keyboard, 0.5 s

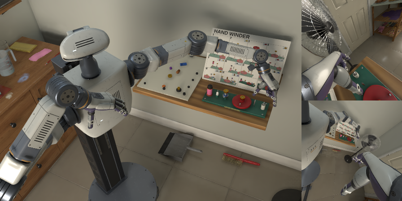R -218 729 677, -1 100 0, 83 0 56, 96, tips 15 -12 123, 21 106 124, 4 106 125, -13 107 122, -28 104 102. L 481 1104 1083, -20 97 -17, -69 -1 72, 71, tips 15 12 123, 15 -105 124, 6 -44 74, -10 -40 66, -21 -39 60. Base. Camera 1186, -6 70 71, 100 9 0

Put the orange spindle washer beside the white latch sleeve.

L> a3 r2 w1 q2
